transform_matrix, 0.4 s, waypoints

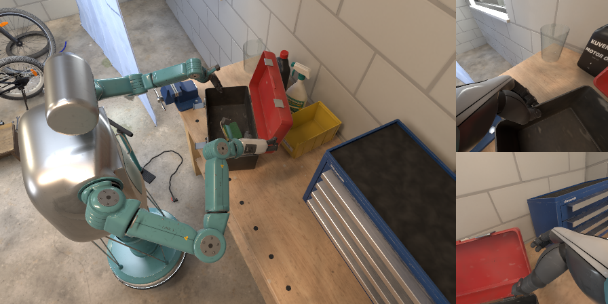R 598 -155 1154, 58 58 -57, 71 -71 0, 85, tips 15 -3 125, 21 97 126, 4 96 126. L 633 275 985, 38 -42 -82, -33 -89 31, 0, tips 15 -39 124, 21 -53 125, 4 -56 125. Camera 215 -677 2027, 24 49 -84, 90 -43 0
right matrix: 0.403 0.705 0.583 0.598 0.403 -0.709 0.579 -0.155 0.821 0.002 -0.570 1.154; gripper: 0.085; thumb: 0.015 -0.003 0.125; index: 0.021 0.097 0.126; middle: 0.004 0.096 0.126
left matrix: 0.864 -0.331 0.378 0.633 -0.157 -0.893 -0.423 0.275 0.478 0.306 -0.824 0.985; gripper: 0.000; thumb: 0.015 -0.039 0.124; index: 0.021 -0.053 0.125; middle: 0.004 -0.056 0.125

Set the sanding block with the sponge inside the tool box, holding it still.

right matrix: 0.402 0.707 0.582 0.652 0.407 -0.707 0.578 -0.166 0.820 0.004 -0.572 1.150
left matrix: 0.865 -0.330 0.378 0.631 -0.155 -0.892 -0.424 0.277 0.477 0.308 -0.823 0.996; gripper: 0.006; thumb: 0.015 -0.036 0.124; index: 0.022 -0.056 0.125; middle: 0.004 -0.059 0.126
